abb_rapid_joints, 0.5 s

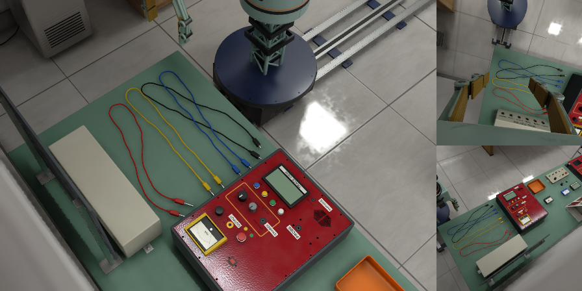R joints -19 24 113 0 44 12, 652 207 291, -1 -1 -100, -13 99 -1, 119. Torso joints 156. Base. Camera 1180 1069 1356, -32 -39 -87, -78 63 1
MoveAbsJ [-18.6,23.8,112.9,-0.4,43.9,11.6], vmax, fine, tool0;
g_MoveTo 118.6;
Set_torso [156.2];
Set_base [0.0,0.0,0.0];

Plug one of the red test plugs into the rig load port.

MoveAbsJ [-23.1,31.7,103.9,0.0,44.0,-10.6], vmax, fine, tool0;
g_MoveTo 42.6;
Set_base [-0.2,0.1,0.0];
